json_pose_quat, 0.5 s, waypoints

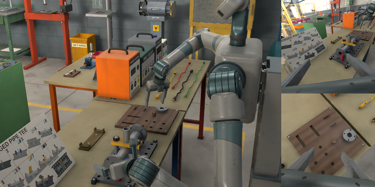R 517 -424 124, 22 -25 -94, -74 -67 0, 94. L 428 424 261, 65 -65 -41, -71 -71 0, 128. Base. Camera -8 1430 986, 29 -88 -38, -95 -31 -1
{"right": {"position": [0.517, -0.424, 0.124], "rotation": [0.071, 0.900, -0.400, 0.156], "gripper": 0.094}, "left": {"position": [0.428, 0.424, 0.261], "rotation": [0.209, 0.775, -0.321, 0.503], "gripper": 0.128}, "base": [0.000, 0.000, 0.000]}

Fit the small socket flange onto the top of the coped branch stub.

{"right": {"position": [0.509, -0.579, 0.068], "rotation": [0.080, 0.874, -0.453, 0.156]}, "left": {"position": [0.428, 0.423, 0.262], "rotation": [0.208, 0.775, -0.321, 0.503]}}
